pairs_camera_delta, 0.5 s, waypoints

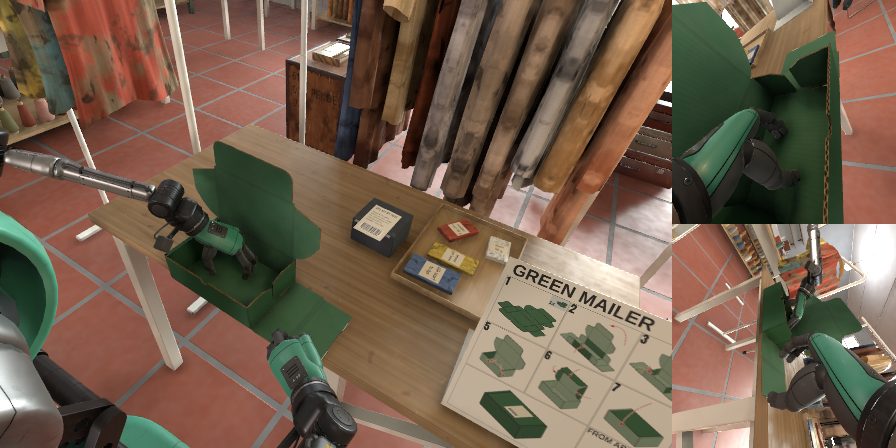R -69 246 701, 10 23 97, -64 -73 24, 57, tips 15 11 125, 24 83 125, 6 83 125, -10 40 66, -22 39 60. L -244 110 901, -7 75 66, -100 -4 -6, 59, tips 14 -9 124, 23 -83 125, 6 -83 125, -10 -40 66, -21 -39 60. Base. Camera 714, 7 -75 -66

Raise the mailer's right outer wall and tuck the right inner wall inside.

R: position x=+17 y=+49 z=+25 rotation rx=+3.2 ry=+10.5 rz=-10.4 grip=-1 thumb thumb_x=+0 thumb_y=+0 thumb_z=+0 index index_x=+0 index_y=+0 index_z=+0 middle middle_x=+0 middle_y=+0 middle_z=+0 ring ring_x=+0 ring_y=+0 ring_z=+0 little little_x=+1 little_y=+0 little_z=+0 | L: position x=-7 y=+9 z=+11 rotation rx=+0.0 ry=-0.1 rz=+0.4 grip=-26 thumb thumb_x=+2 thumb_y=-17 thumb_z=-1 index index_x=+0 index_y=+8 index_z=+0 middle middle_x=-1 middle_y=+8 middle_z=-1 ring ring_x=+0 ring_y=+0 ring_z=-4 little little_x=+1 little_y=-1 little_z=-4 | base forward=+0 left=+0 turn_left=+0.0
